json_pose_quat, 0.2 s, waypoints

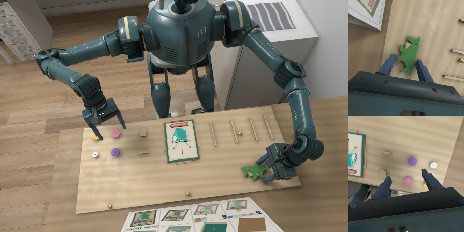R 403 -330 105, 29 10 -95, 34 -94 0, 80. L 621 183 26, -2 -36 -93, -100 5 0, 56. Base. Camera 821 -126 851, -51 3 -86, 16 99 -5
{"right": {"position": [0.403, -0.330, 0.105], "rotation": [0.027, -0.973, -0.170, -0.152], "gripper": 0.080}, "left": {"position": [0.621, 0.183, 0.026], "rotation": [0.135, 0.678, -0.711, 0.127], "gripper": 0.056}, "base": [0.000, 0.000, 0.000]}

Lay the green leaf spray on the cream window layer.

{"left": {"position": [0.621, 0.182, 0.026], "gripper": 0.032}}
